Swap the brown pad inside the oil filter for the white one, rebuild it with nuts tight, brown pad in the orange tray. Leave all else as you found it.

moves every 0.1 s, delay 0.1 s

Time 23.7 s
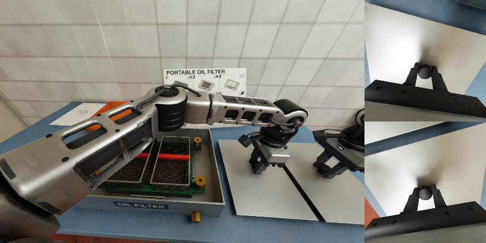C535 R618597306499600500505500600031e620521237 L563596310500600500506500600031e490534306 E519536

hold
hold
hold
R500501499500500500515 L500501500500500500515
hold
R500501500
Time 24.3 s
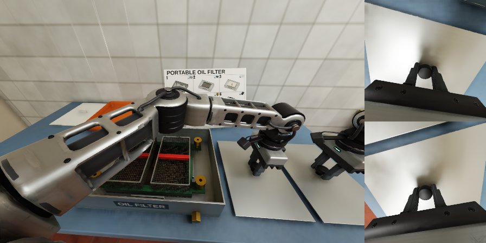C535 R618598307500600500505500600039e621522237 L563598310500600500506500600035e491535306 E519536

hold
R499492500 L500492500
R499478500 L500477500
R498463500 L498463500
R495453500 L494453500
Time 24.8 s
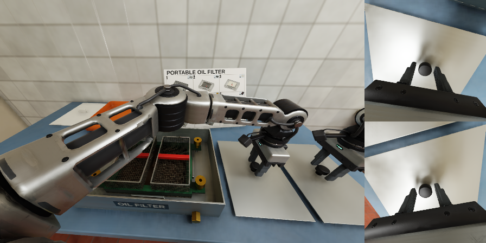C535 R618594307500600500505500600046e621521236 L563593310500600500506500600046e491533306 E519536

R483456501 L484457501
R466470502 L470470502
R452484503e492485508 L457484502
R444493503e490486513 L449493503
R440497503e487487518 L445497502
